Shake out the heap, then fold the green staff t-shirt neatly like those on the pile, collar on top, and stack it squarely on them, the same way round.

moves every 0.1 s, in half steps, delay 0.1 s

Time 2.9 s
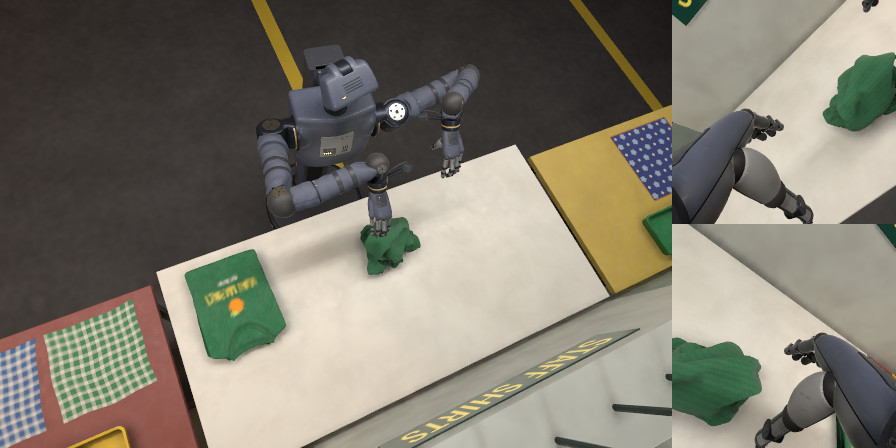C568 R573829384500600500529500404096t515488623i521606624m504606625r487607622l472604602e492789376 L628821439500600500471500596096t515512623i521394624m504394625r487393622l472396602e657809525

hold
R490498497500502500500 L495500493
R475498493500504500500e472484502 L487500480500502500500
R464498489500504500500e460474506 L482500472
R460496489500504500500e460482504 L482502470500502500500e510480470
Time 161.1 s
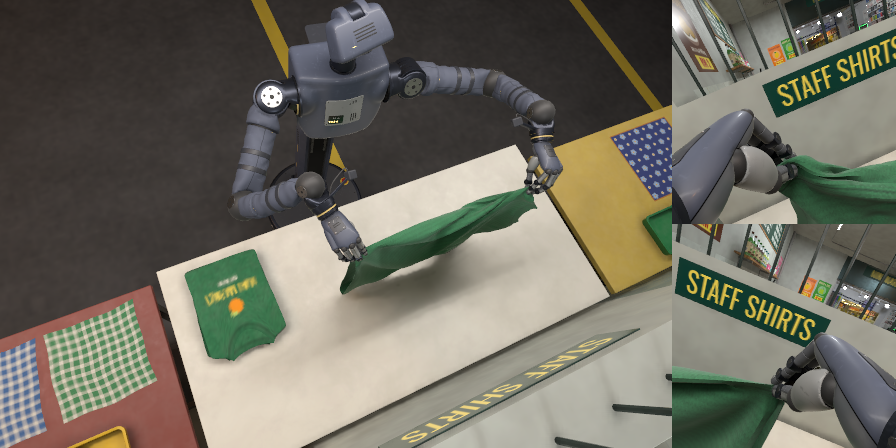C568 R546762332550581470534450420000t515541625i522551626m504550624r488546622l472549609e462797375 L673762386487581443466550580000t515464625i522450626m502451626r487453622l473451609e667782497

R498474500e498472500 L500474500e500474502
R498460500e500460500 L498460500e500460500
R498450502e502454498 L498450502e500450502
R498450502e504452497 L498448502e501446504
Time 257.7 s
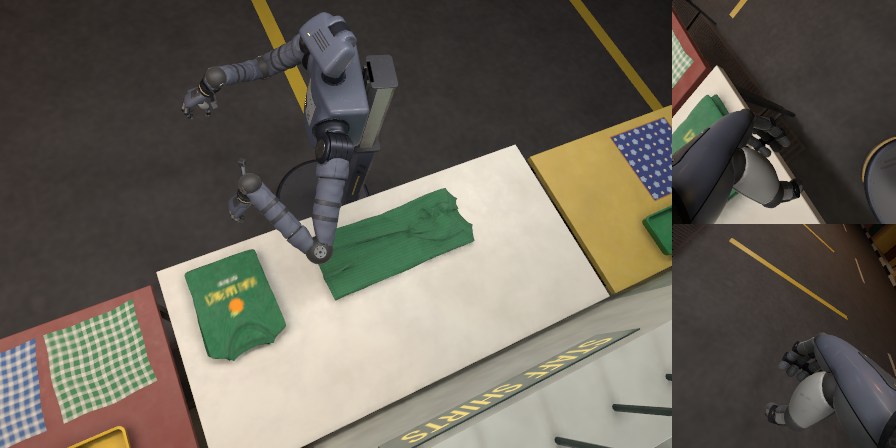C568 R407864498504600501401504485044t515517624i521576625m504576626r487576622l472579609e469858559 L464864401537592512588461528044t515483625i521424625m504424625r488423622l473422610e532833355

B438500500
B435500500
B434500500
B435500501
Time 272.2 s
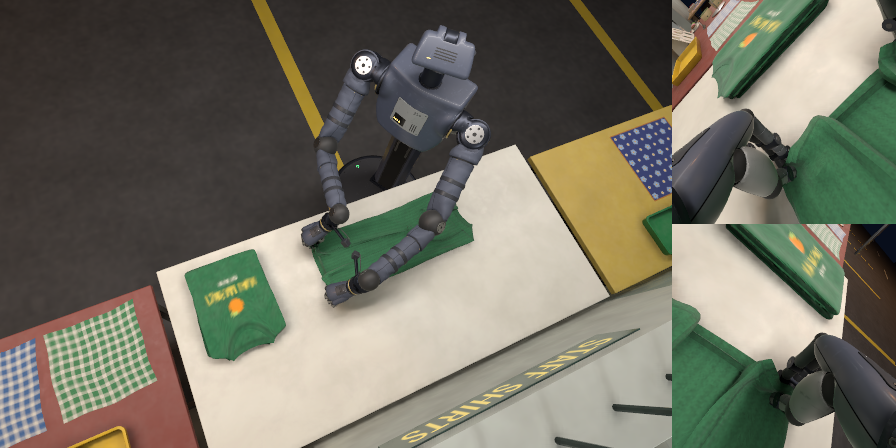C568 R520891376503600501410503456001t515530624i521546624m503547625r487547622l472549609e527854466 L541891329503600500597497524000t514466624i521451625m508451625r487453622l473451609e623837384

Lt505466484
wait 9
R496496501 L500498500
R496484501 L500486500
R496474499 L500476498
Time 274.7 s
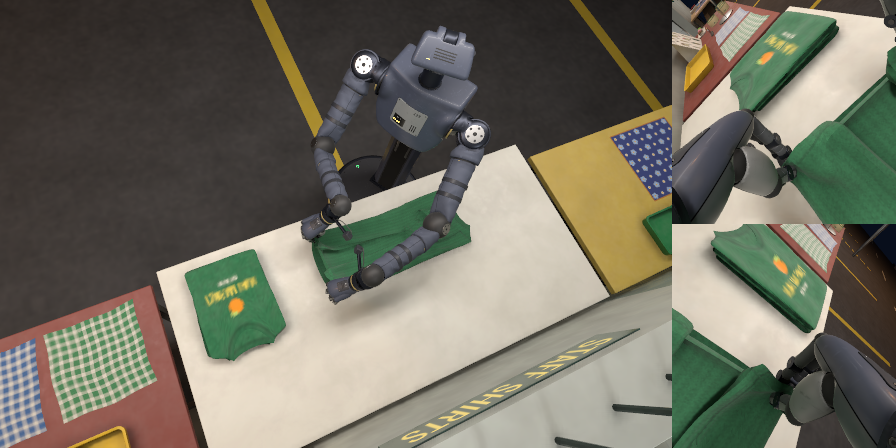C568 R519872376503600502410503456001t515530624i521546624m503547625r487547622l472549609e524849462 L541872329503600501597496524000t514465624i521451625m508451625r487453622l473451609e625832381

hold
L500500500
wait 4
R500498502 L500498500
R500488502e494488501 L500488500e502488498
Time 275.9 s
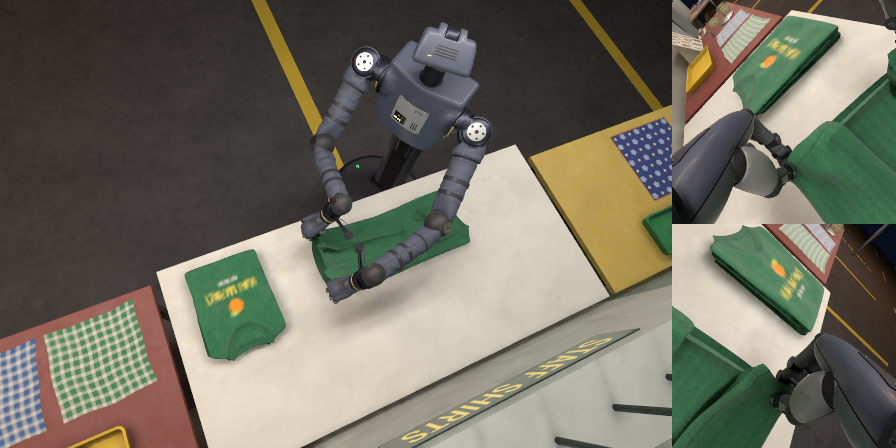C568 R519864376503600502410504456001t515530624i521546624m503547625r487547622l472549609e524841461 L541864329504600502597496524000t514465624i521451625m508451625r487453622l473451609e625825380

R500458500e500460500 L500458500e500460500
R500462500e500462502 L500462500e500460500
R500460500e500460500 L500458500e500460500
R500458500e498460500 L500458500e500460500
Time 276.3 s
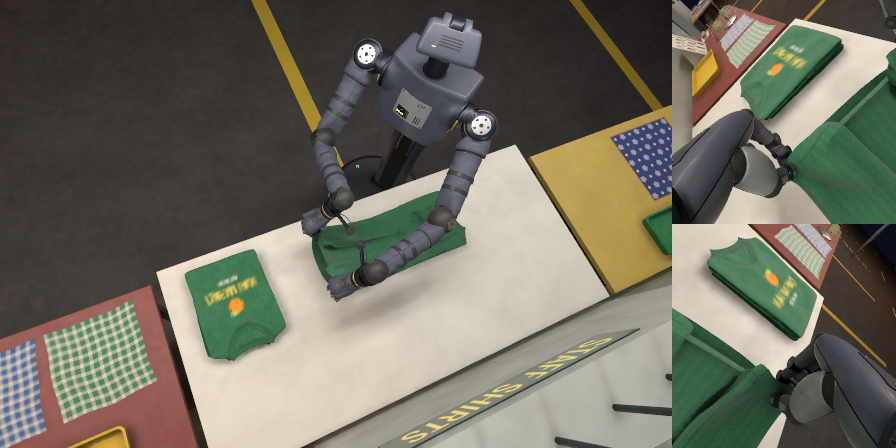C568 R519855376503600502410504456001t515530624i521546624m503547625r487547622l472549609e524832461 L541855329504600502597496524000t514465624i521451625m508451625r487453622l473451609e625816380

R500460502e498462502 L500462500e500462500
R500464502e500464502 L500464500e500462500
R500464500e500464502 L500462500e500462500
R500464500e500464502 L500464500e500464500
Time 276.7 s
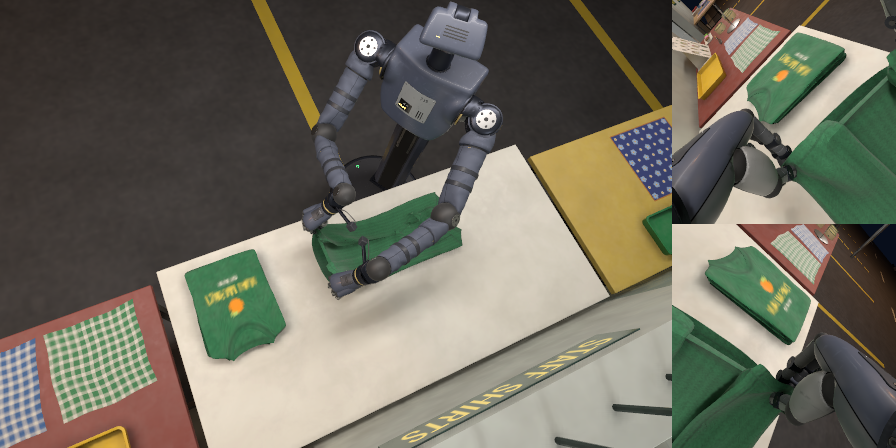C568 R519847377503600502410504456001t515530624i521546624m503547625r487547622l472549609e524824461 L541848329504600502597496524000t514465624i521451625m508451625r487453622l473451609e625807380

R500466500e500464502 L500466500e500464502
R500474500e501466504 L500476502e500466502
L500488502
hold
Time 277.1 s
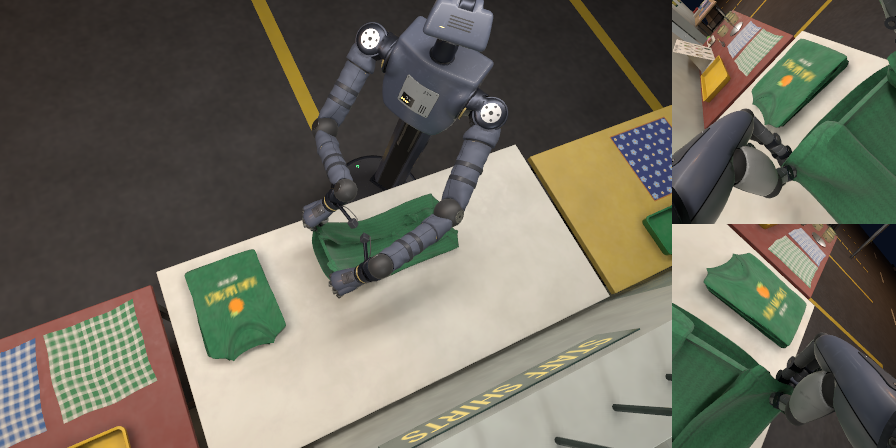C568 R519841376503600502410504456001t515530624i521546624m503547625r487547622l472549609e524817462 L541841329503600501597496524000t514465624i521451625m508451625r487453622l473451609e625800380

hold
hold
L500498500
hold
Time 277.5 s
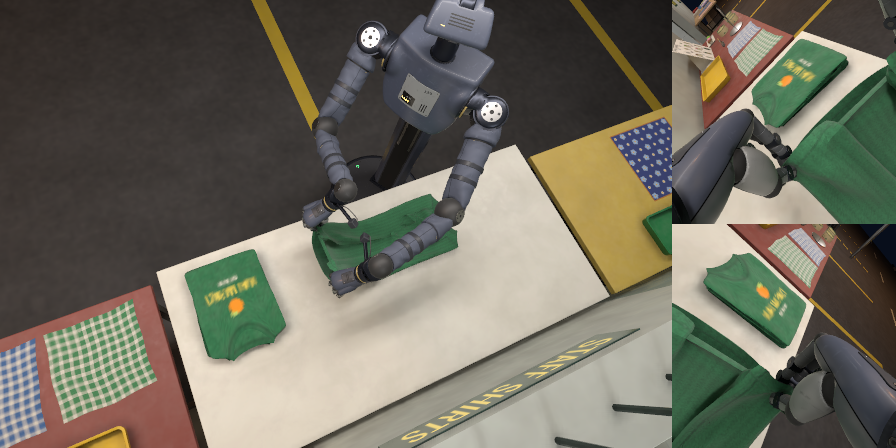C568 R519841376503600502410504456001t515530624i521546624m503547625r487547622l472549609e524817462 L541841329504600502597496524000t514465624i521451625m508451625r487453622l473451609e625801380

hold
hold
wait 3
R513486508 L511486507
R524474513500498498500 L524474513500498498500
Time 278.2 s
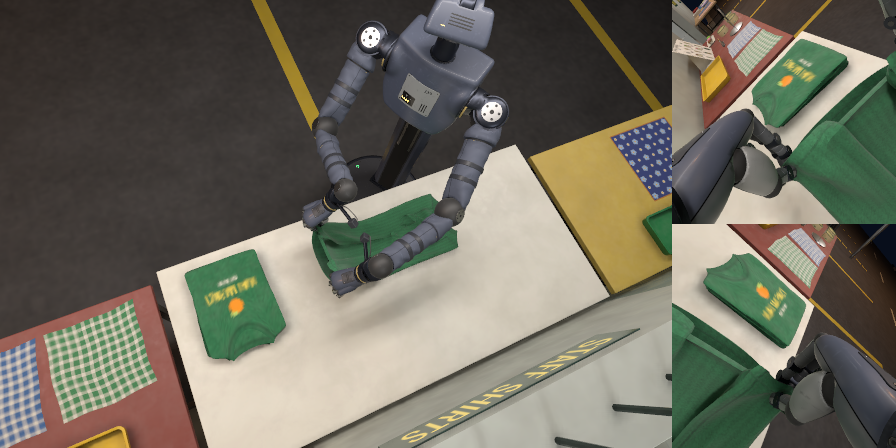C568 R520840377503600502410504456001t515530624i521546624m503547625r487547622l472549609e524818462 L542840330504600501597496524000t514465624i521451625m508451625r487453622l473451609e626801380

R531470516 L530470514
R531472516500498498500 L530472514500498498500
R531474516 L528472514500498498500
R529476516502498498500 L528474514502498498500
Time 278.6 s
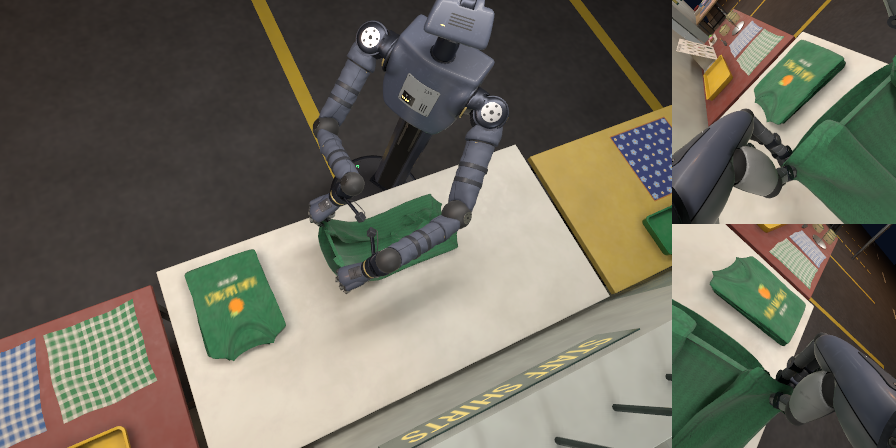C568 R527834380504600502411505455001t515530624i521546624m503547625r487547622l472549609e525818461 L548834333505600501596495526000t514465624i521451625m508451625r487453622l473451609e634803379

R531478516 L528476514502498498500
R532476514502498498500e491486493 L528476514
R532476514500498498500e454456492 L530478514500498498500
R531478516500498498500e432432491 L531480516
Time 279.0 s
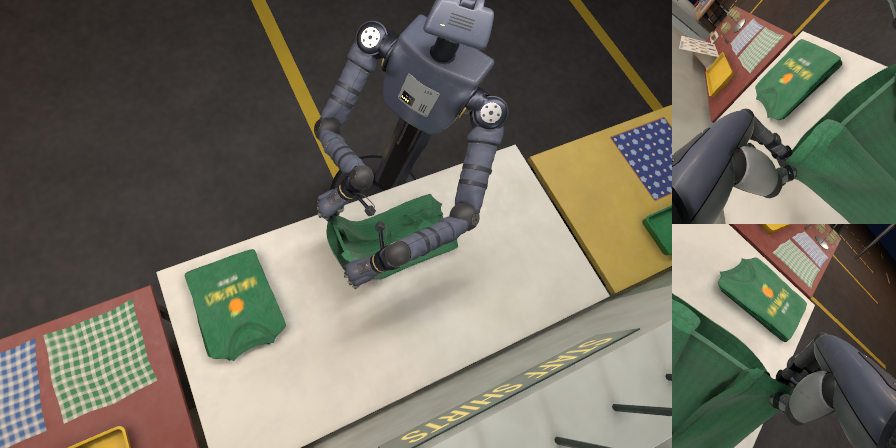C568 R533829383506600502412506453001t515530624i521546624m503547625r487547622l472549609e522814460 L554829335506600501596494527000t514465624i521451625m508451625r487453622l473451609e640803378

R529480518502498498500e442432490 L531480516502498498500
R529480518503498495500e460440487 L531480516501498496500
R533480518503496495500e470446488 L531480516501498496500
R535480517501494496500e478452489 L532482516501498496500
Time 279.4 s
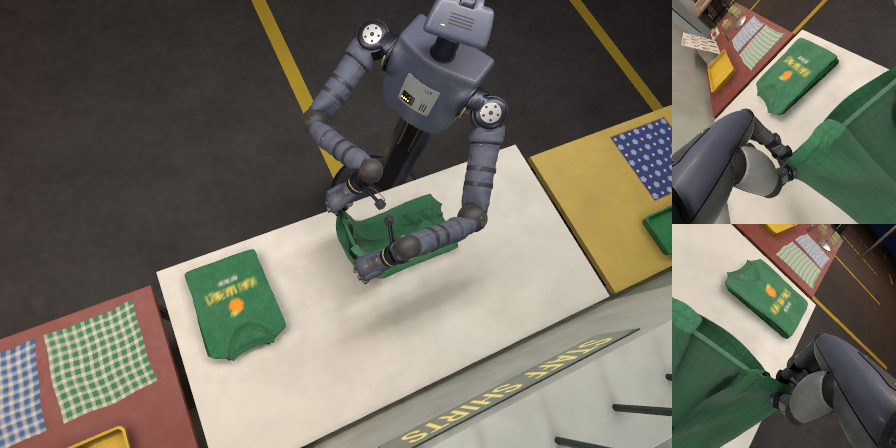C568 R540825387507600503413508452001t515530624i521546624m503547625r487547622l472549609e512800458 L561825339508600501596492529000t514465624i521451625m508451625r487453622l473451609e647803377

R535482517501496496500e486458490 L535482517
R533484518504496497500e492464489 L535484517502498498500
R535486517504496497500e496468488 L533486518503498495500
R535488517501496496500e500472488 L533488518503498495500
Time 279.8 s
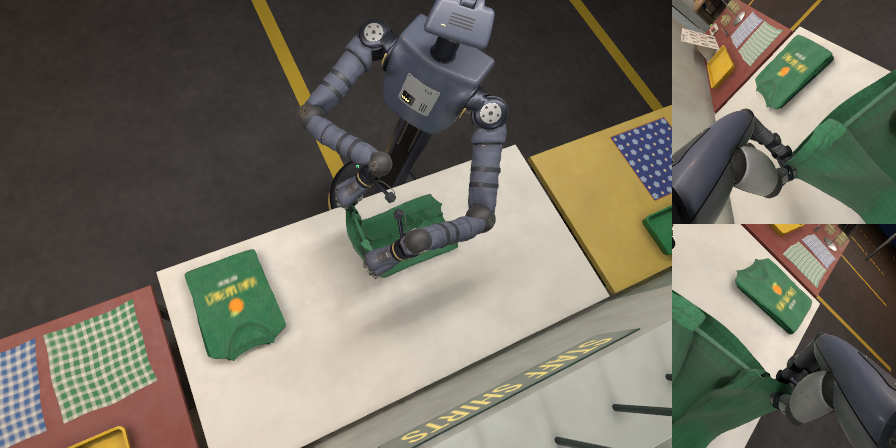C568 R548822390509600505415510449001t515530624i521546624m503547625r487547622l472549609e510792455 L569822342510599502595490530000t514465624i521452625m508451625r487453622l473451609e653803377

R535490517501496496500e501474490 L534490515502498498500
R537492517502494498500e501474490 L535494517502498498500
R537494517502494498500e504472487 L537494517501496496500
R537494519504496497500e504470487 L537496517
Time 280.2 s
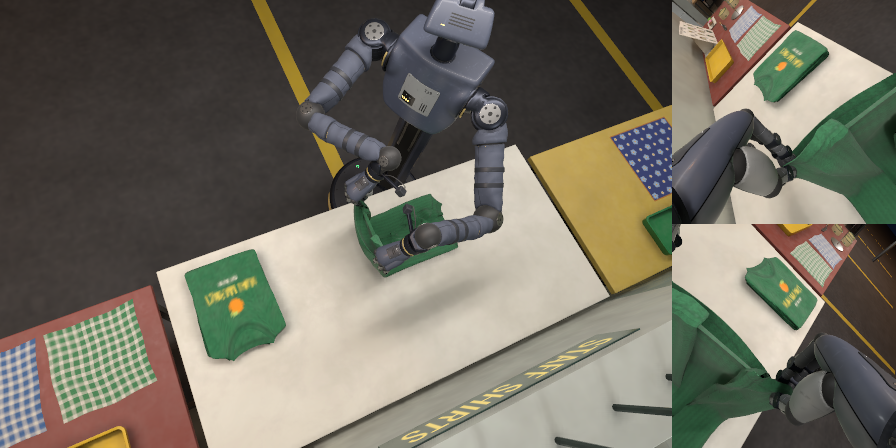C568 R556820394510599506417512446001t515530624i521546624m503547625r487547622l472549609e510786453 L576820346512599504594487531000t514465624i521452625m508451625r487453622l473451609e660803378

R537494519504496497500e506472487 L535496517502498498500
R539496517502496498500e508472487 L537496517502498498500
R539498517502496498500e510470486 L537498517501498496500
R535498517502496498500e509472489 L534498515
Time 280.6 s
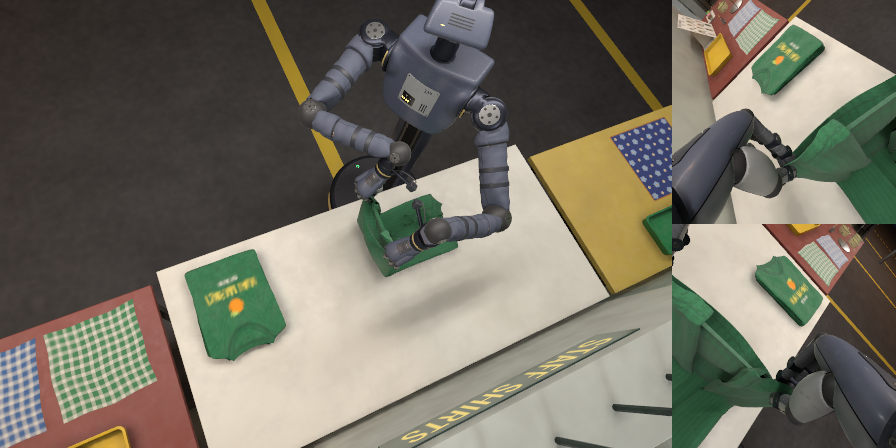C568 R564819398512599508418514444001t515530624i521546624m503547625r487547622l472549609e512780450 L585819350514599504593485533000t514465624i521452625m508451625r487453622l473451609e668803379

R520498511e505484493 L521498509500498498500
R506498503
hold
L498500500502500500500
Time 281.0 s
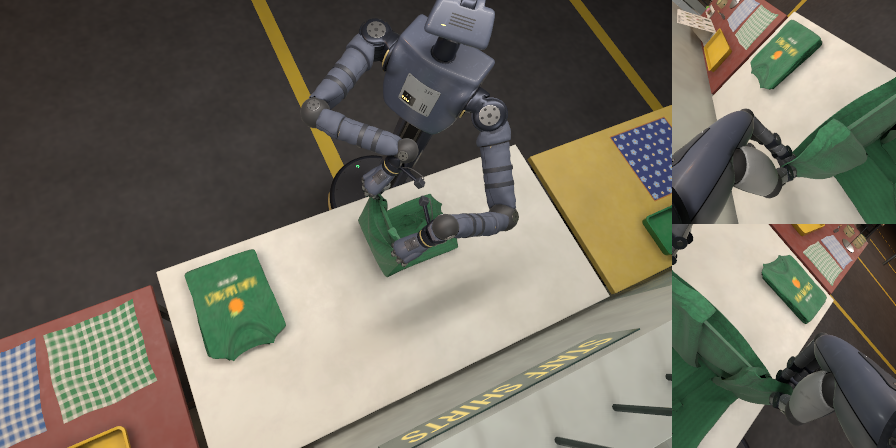C568 R568819400512599508419515443001t515530624i521546624m503547625r487547622l472549609e513778449 L589819351515599504593485534000t514465624i521452625m508451625r487453622l473451609e670803380

hold
hold
hold
hold
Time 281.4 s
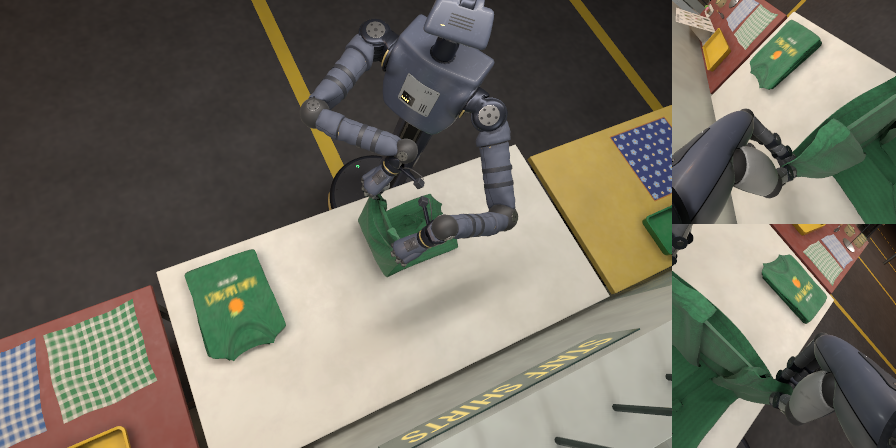C568 R568819400512599509419515443001t515530624i521546624m503547625r487547622l472549609e513778449 L589819351515599505593484534000t514465624i521452625m508451625r487453622l473451609e670803380

hold
hold
hold
hold
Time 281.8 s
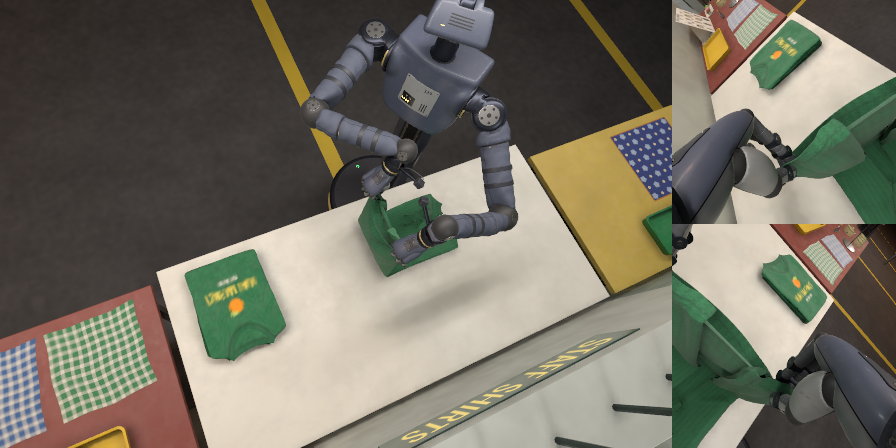C568 R568819400513599509419515443001t515530624i521546624m503547625r487547622l472549609e513778449 L588819351515599505593484534000t514465624i521452625m508451625r487453622l473451609e670803380

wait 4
L500500500
hold
hold
L500500498 B499500501
R498500498 L497500496
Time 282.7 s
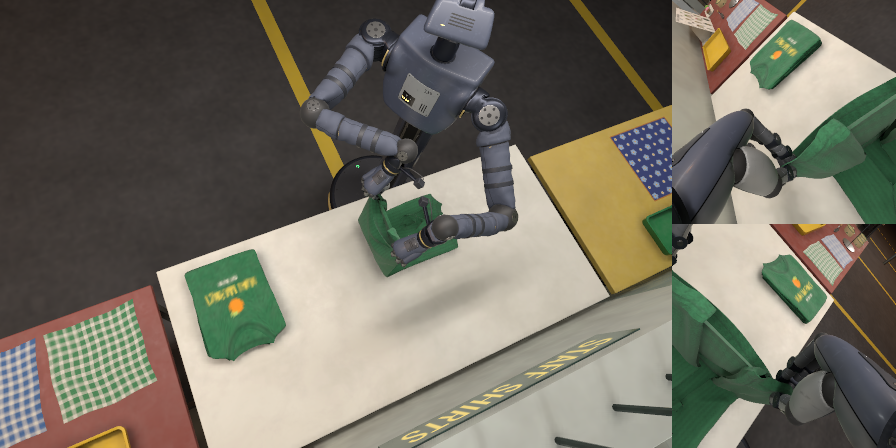C568 R568819400513599509419515443001t515530624i521546624m503547625r487547622l472549609e513778449 L589819351515599505593484534000t514465624i521452625m508451625r487453622l473451609e671803380

R495500495 L495498497 B497500502
R491500493 L491498493 B495500502
R491498493 L489498491 B494500503
R489498491500502500500 L489498491498502500500 B493500504
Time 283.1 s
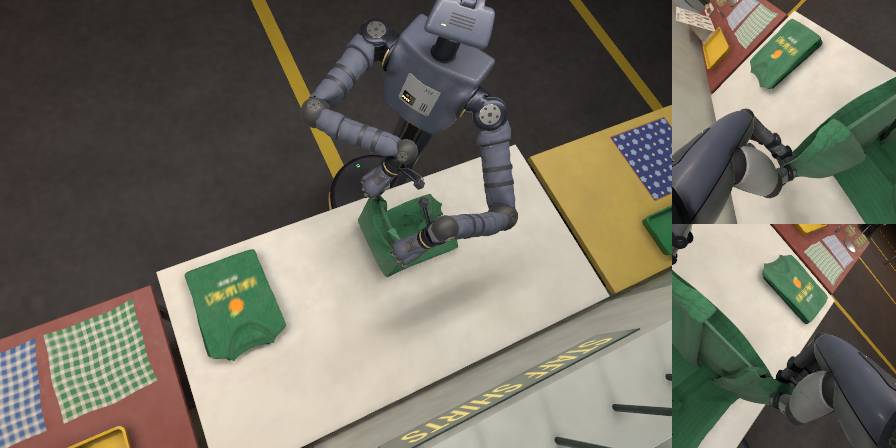C568 R568819399512599509420515442001t515530624i521546624m503547625r487547622l472549609e514778450 L589819351515599505592484535000t514465624i521452625m508451625r487453622l473451609e670803381

R486500488 L486500488 B491500504
R486500486 L484500484 B490500504
R484498486500502500500 L480498485 B490500505
R480498485 L478498485500502500500 B489500506
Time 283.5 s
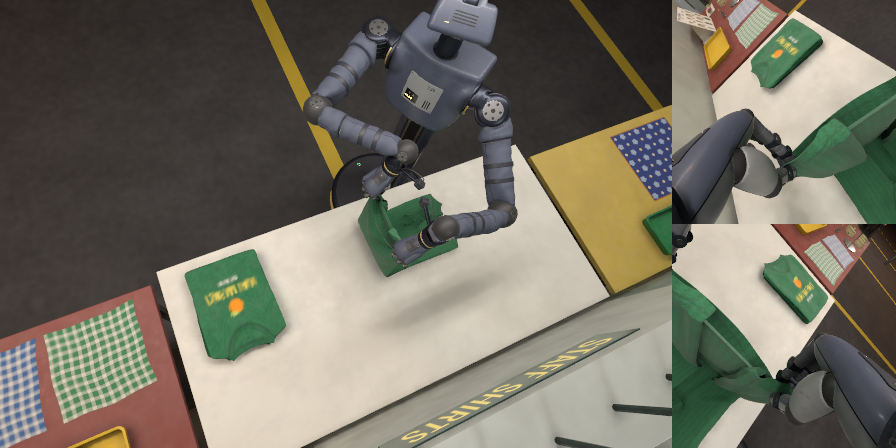C568 R569819399512599509420515443001t515530624i521546624m503547625r487547622l472549609e516777453 L589819350515599505592484535000t514465624i521452625m508451625r487453622l473451609e670802384

R479498483498502498500 L477500481 B487500506
R477498481 L475500479500502500500 B486500507
R477500481500502500500 L473498480 B486500507
R475500481500502500500 L471498480498502500500 B485500507
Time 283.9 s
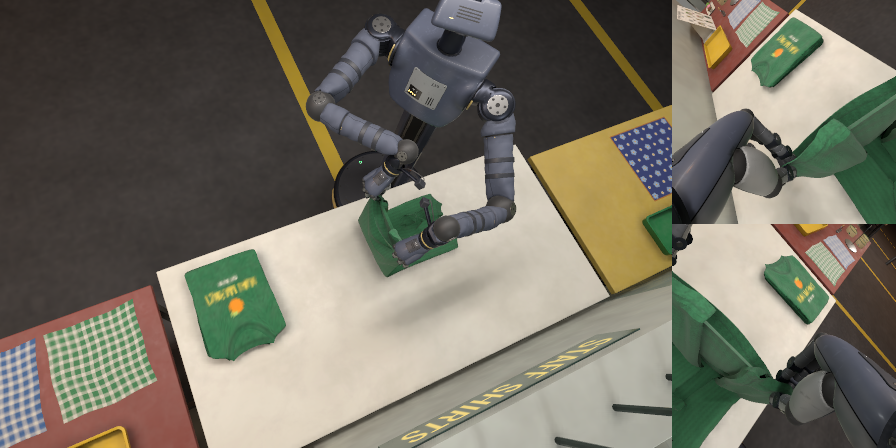C568 R569819399513599509420516442001t515530624i521546624m503547625r487547622l472549609e518777457 L590819350515599505592484536000t514465624i521452625m508451626r487453622l473451609e669801388

R473500480500504500500 L468500476498504500500 B484500507
R473498478 L466500476 B484500507
R473498478500502500500e494490503 L466498476500502500500 B484500508
R471500478498504500500e491490505 L468500476500502500500 B484500508
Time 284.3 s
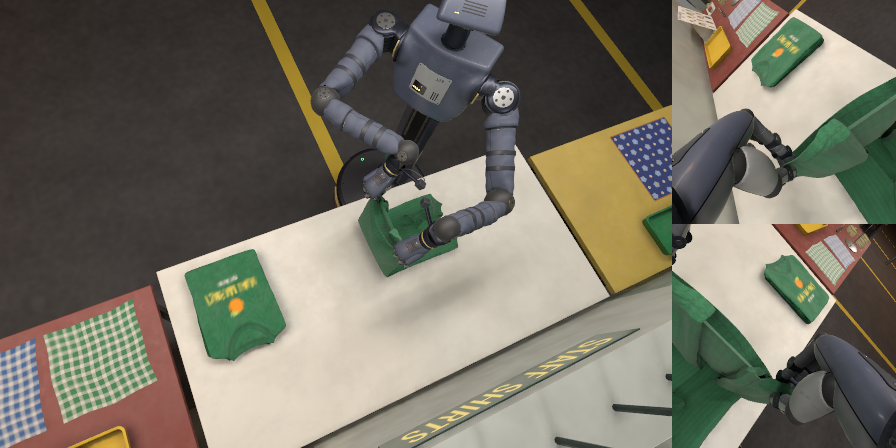C568 R569819399513599509420516442001t515530624i521546624m503547625r487547622l472549609e522776461 L590819350515599505592484535000t514465624i521452625m508451626r487453622l473451609e667799393

R471500480 L468498476500504500500 B484500508
R471500480500502500500 L466500476 B483500508
R471500478500504500500 L464498477498502500500 B483500508
R473500480 L466498476498504500500 B484500507
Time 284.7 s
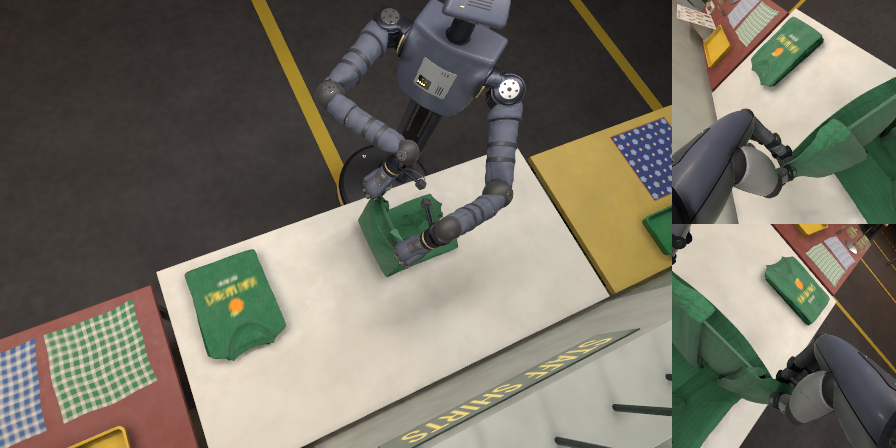C568 R570819399513599509420516442001t515530624i521546624m503547625r487547622l472549609e526775466 L591819350515599505592484536000t514465624i521452625m508451626r487453622l473451609e664795399

R473498480500502500500 L466498476 B485500507
R471498480500504500500 L467500478500502502500 B485500507
R473500480 L469500478500502500500 B485500507
R475500481500502500500 L471500480498502500500 B486500507
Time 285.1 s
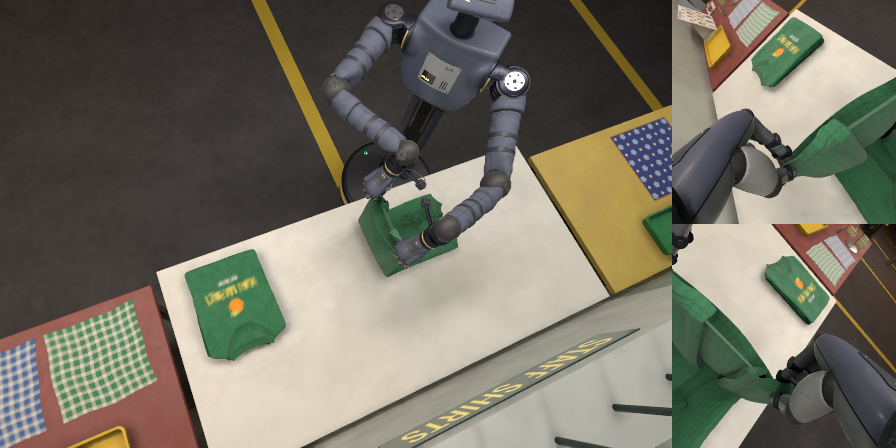C568 R569819398513599509420516442001t515530624i521546624m503547625r487547622l472549609e530775470 L590819350515599506592484535000t514465624i521452625m508451626r487453622l473451609e661791405

R478498485 L471498482498502500500 B487500506
R478498485498502500500 L473500484500504500500 B488500506
R478500485498504500500 L474500486 B489500505
R478500487 L476500485498502500500 B490500505
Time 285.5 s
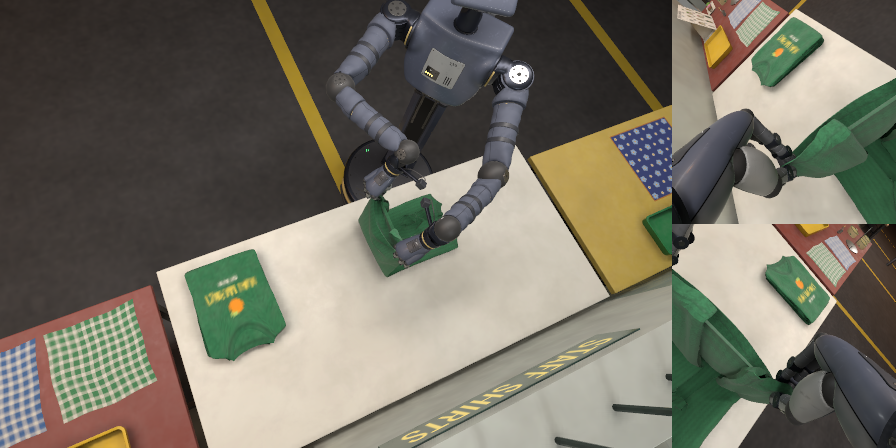C568 R570819399513599508420515442001t515530624i521546624m503547625r487547622l472549609e533774473 L590819350515599506592484535000t514465624i521452625m508451626r487453622l473451609e657785411

R482500490500502500500 L478498487498502500500 B491500504
R485500492 L482498490 B492500504
R487500494500502500500 L483498492 B493500503
R487500496 L485500492500502500500 B495500502
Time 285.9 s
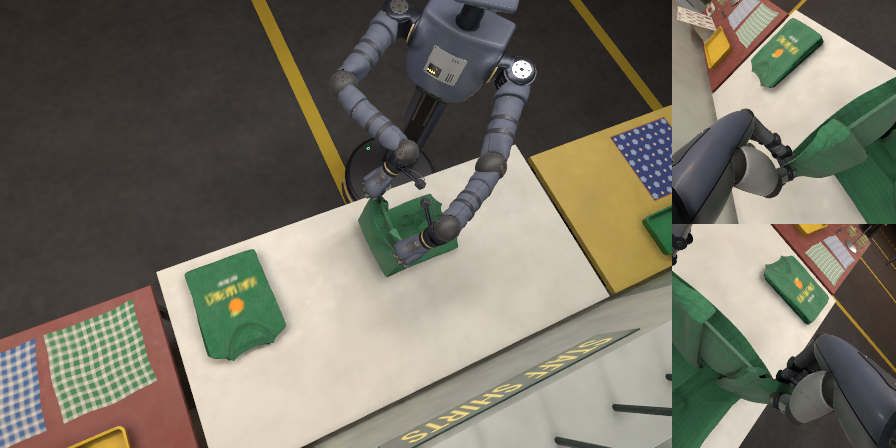C568 R569819399513599508420516442001t515530624i521546624m503547625r487547622l472549609e535774475 L590819350515599505592484535000t514465624i521452625m508451626r487453622l473451609e654781415

R489500495 L487500496 B496500501
R492500497500502500500 L490500497
R496500501 L494500499
R496500503 L496500501
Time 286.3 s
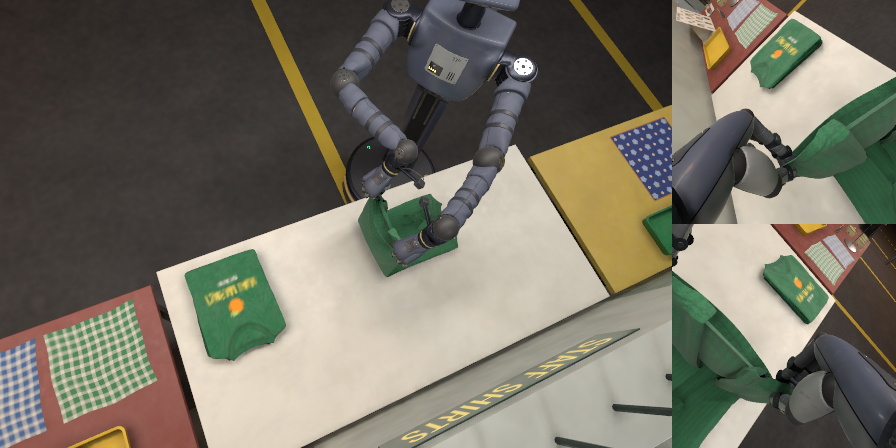C568 R568819399513599508419515443001t515530624i521546624m503547625r487547622l472549609e536774476 L589819351515599505593484535000t514465624i521452625m508451626r487453622l473451609e651778417

R498500500 L498500500
hold
hold
hold
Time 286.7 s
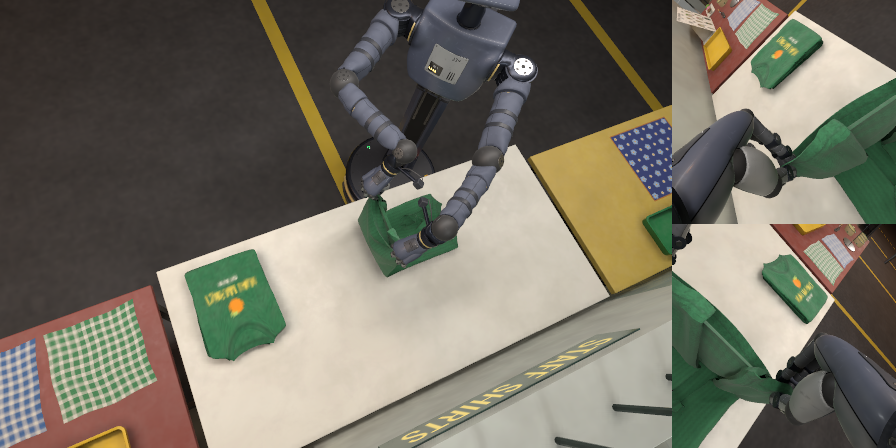C568 R568819399513599508419515443001t515530624i521546624m503547625r487547622l472549609e535774476 L588819351515599505593484535000t514465624i521452625m508451626r487453622l473451609e651778417

hold
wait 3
R517504508500498500500 L517504508
R532510516500496500500 L532510514500498500500
R541514517500494502500 L542514514500498502500
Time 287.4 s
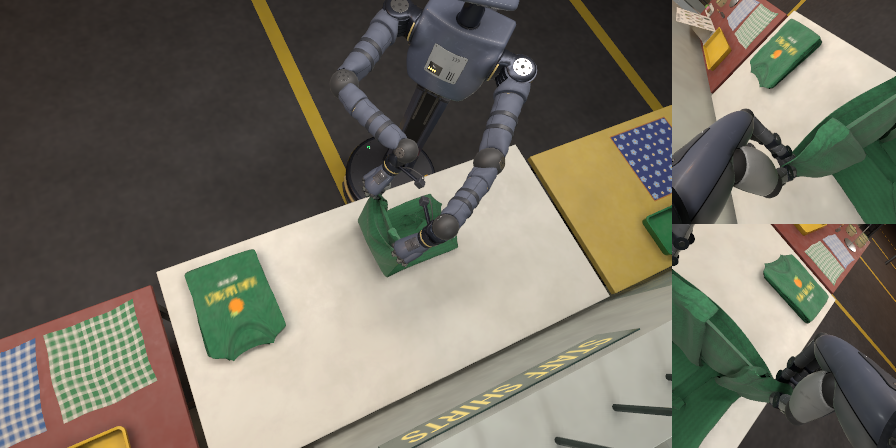C568 R572820401513599508420515441001t515530624i521546624m503547625r487547622l472549609e536775476 L592820353515599505592485535000t514465624i521452625m508451626r487453622l473451609e656783416

R540514515500494502500 L541514517500498502500
R536514515500494500500 L537516517
R535516517500494500500 L535516517
R533518518500494500500 L532516516500498500500
